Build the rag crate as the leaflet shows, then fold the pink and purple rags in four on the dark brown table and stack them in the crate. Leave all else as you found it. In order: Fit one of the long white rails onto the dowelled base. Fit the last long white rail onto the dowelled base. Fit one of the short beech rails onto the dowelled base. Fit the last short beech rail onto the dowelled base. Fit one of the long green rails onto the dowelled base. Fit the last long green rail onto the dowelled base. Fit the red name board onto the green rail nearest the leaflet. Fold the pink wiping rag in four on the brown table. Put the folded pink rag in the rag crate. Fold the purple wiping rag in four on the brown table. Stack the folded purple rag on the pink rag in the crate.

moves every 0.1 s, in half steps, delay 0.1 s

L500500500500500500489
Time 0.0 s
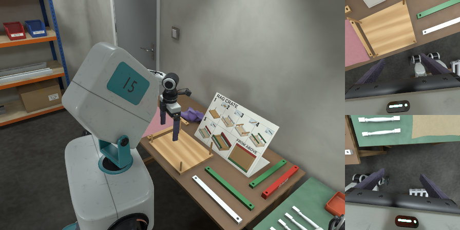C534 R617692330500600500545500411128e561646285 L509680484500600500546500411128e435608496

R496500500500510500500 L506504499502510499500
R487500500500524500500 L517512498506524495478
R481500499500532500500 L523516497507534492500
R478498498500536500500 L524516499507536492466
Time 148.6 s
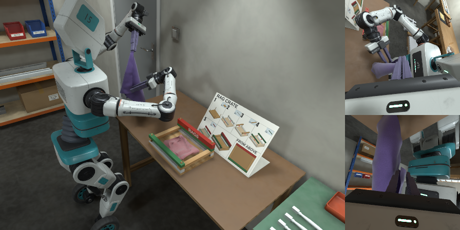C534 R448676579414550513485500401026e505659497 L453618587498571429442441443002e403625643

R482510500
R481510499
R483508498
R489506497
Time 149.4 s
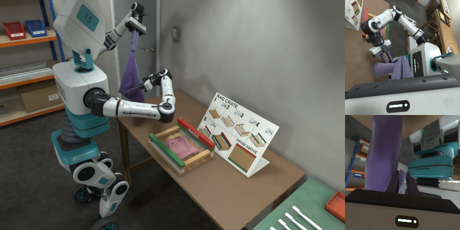C534 R443679579414550513485500401026e505661496 L453618587498571429442441443002e403625643

hold
hold
hold
hold
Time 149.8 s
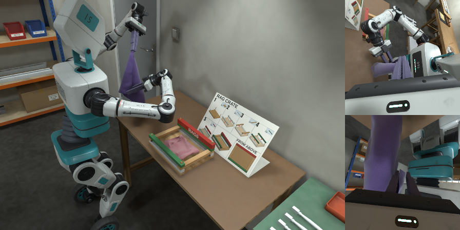C534 R443679579414550513485500401026e505661496 L453618587498571429442441443002e403625643

hold
hold
hold
hold
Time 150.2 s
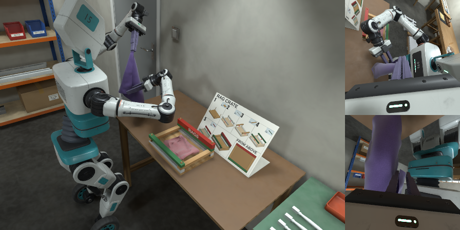C534 R443679579414550513485500401026e505661496 L453618587498571429442441443002e403625643

hold
hold
hold
hold
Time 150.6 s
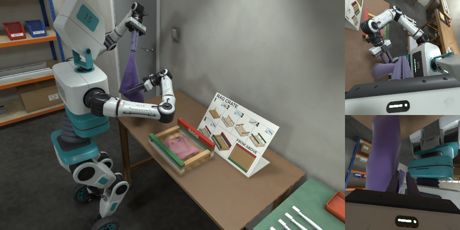C534 R443679579414550513485500401026e505661496 L453618587498571429442441443002e403625643

hold
R494506501
R487512500
R485514497
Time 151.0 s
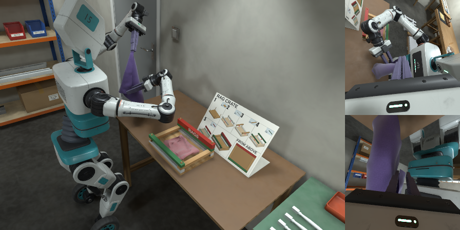C534 R442680579414550513485500401026e505661497 L453618587498571429442441443002e403625643

R487512498
R492508497
hold
hold
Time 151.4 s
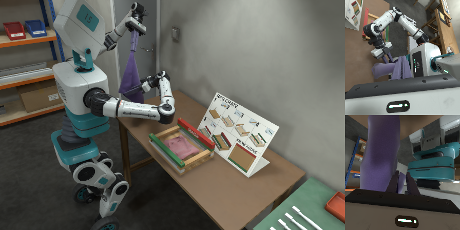C534 R440682578414550513485500401026e504662496 L453618587498571429442441443002e403625643

R502500499500500500474
hold
hold
hold
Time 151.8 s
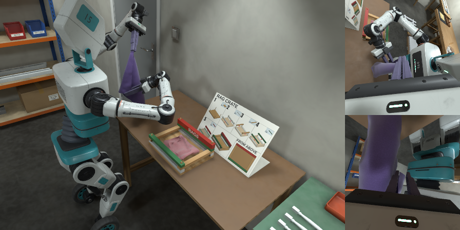C534 R440682578414550513485500401026e504662496 L453618587498571429442441443002e403625643

hold
hold
hold
hold
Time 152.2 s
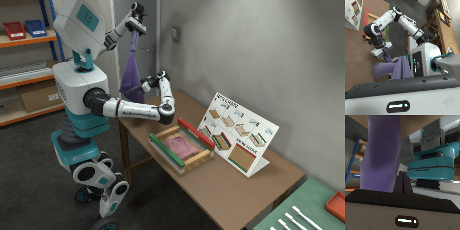C534 R440682578414550513485500401002e504662496 L453618587498571429442441443002e403625643

hold
hold
hold
hold
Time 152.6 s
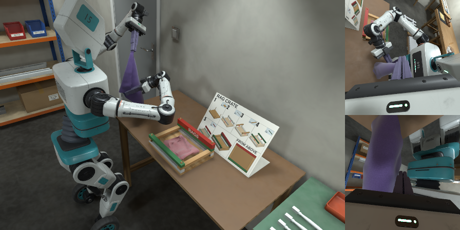C534 R440682578414550513485500401002e504662496 L453618587498571429442441443002e403625643

hold
hold
hold
hold
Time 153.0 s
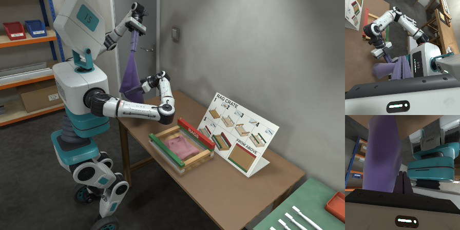C534 R440682578414550513485500401002e504662496 L453618587498571429442441443002e403625643

hold
hold
hold
hold
